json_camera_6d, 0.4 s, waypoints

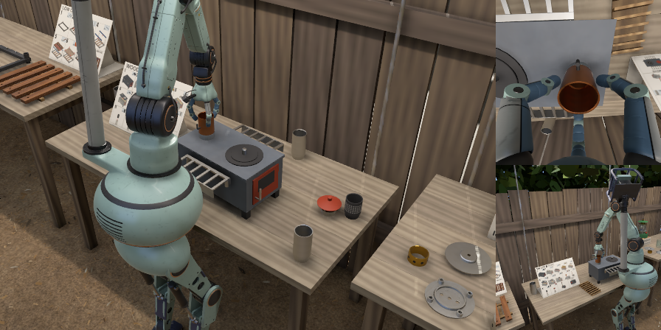R -158 -176 1912, 0 81 58, -28 -56 78, 63, tips 0 -39 146, 34 19 147, -34 20 146. Base. Camera 1902, 0 -81 -58
{"arm": {"position": [-0.158, -0.176, 1.912], "rotation": [-0.960, 0.163, -0.227, -0.279, -0.557, 0.782], "gripper": 0.063, "thumb": [0.000, -0.039, 0.146], "index": [0.034, 0.019, 0.147], "middle": [-0.034, 0.020, 0.146]}, "base": [0.000, 0.000, 0.000]}

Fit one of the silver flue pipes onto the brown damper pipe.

{"arm": {"position": [-0.158, -0.177, 1.911], "rotation": [-0.960, 0.163, -0.227, -0.279, -0.557, 0.782], "gripper": 0.076, "thumb": [0.000, -0.047, 0.146], "index": [0.040, 0.023, 0.147], "middle": [-0.040, 0.023, 0.147]}, "base": [0.000, 0.000, 0.000]}
